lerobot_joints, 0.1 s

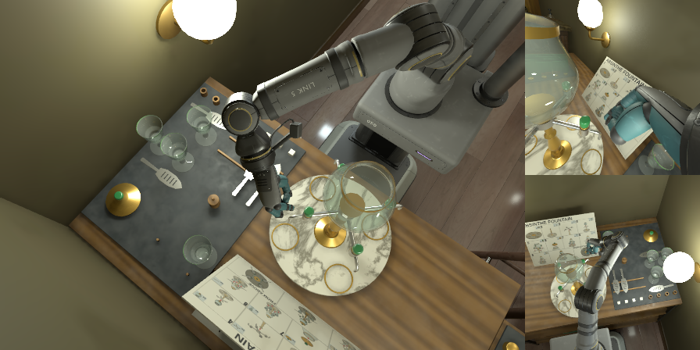R joints 10 38 -25 75 -118 -83 114, 532 -70 310, -25 44 -86, 87 50 1, 0, tips 20 39 69, 14 45 106, 5 37 63. Torso joints 587. Base. Camera 728 11 1044, -27 -21 -94, -60 80 0
{"j1.pos": 10.0, "j2.pos": 37.6, "j3.pos": -24.8, "j4.pos": 74.9, "j5.pos": -117.9, "j6.pos": -83.1, "j7.pos": 114.1, "grip.pos": 0, "thumb_x.pos": 20.1, "thumb_y.pos": 39.5, "thumb_z.pos": 68.7, "index_x.pos": 14.2, "index_y.pos": 44.8, "index_z.pos": 106.0, "middle_x.pos": 4.7, "middle_y.pos": 36.6, "middle_z.pos": 63.1, "t1.pos": 586.6, "forward.pos": 0.0, "left.pos": 0.0, "turn_left.pos": 0.0}

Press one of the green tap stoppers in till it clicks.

{"j1.pos": 9.6, "j2.pos": 36.5, "j3.pos": -24.9, "j4.pos": 76.4, "j5.pos": -117.9, "j6.pos": -82.1, "j7.pos": 113.0, "grip.pos": 0, "thumb_x.pos": 18.3, "thumb_y.pos": 37.6, "thumb_z.pos": 67.2, "index_x.pos": 14.2, "index_y.pos": 41.2, "index_z.pos": 105.0, "middle_x.pos": 4.7, "middle_y.pos": 36.4, "middle_z.pos": 62.6, "t1.pos": 586.6, "forward.pos": 0.0, "left.pos": 0.0, "turn_left.pos": 0.0}
